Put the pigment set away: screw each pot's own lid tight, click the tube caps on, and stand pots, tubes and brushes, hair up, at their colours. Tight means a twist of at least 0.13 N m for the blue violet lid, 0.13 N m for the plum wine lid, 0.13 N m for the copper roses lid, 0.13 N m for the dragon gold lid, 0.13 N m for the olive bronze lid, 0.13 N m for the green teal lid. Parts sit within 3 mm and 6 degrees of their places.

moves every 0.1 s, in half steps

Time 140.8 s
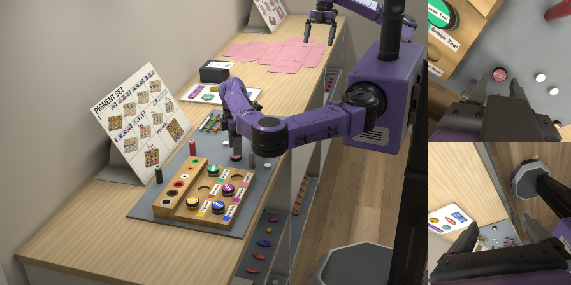C529 R601664735479592468584500446094e685650730 L509709606500600500480500598049e529653525

hold
L500512500
L500526500500500502500
L500536500
L500538500
L500532500
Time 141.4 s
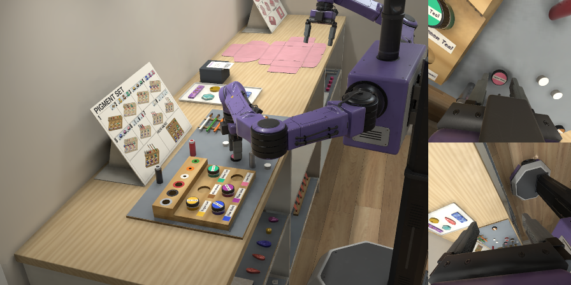C529 R601664735479592468584500446094e685650730 L509713606500600500480500598049e529654525

L500524500
L500514500
hold
hold
hold
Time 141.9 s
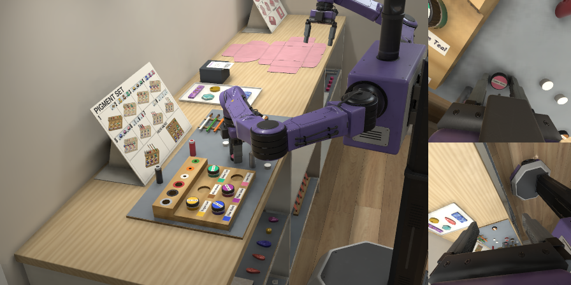C529 R601664735479592468584500446094e685650730 L509717606500600500480500598049e529655525

L500500500500500500460
L500500500500500500460
L500500500500500500460
hold
L500496500
L502480502
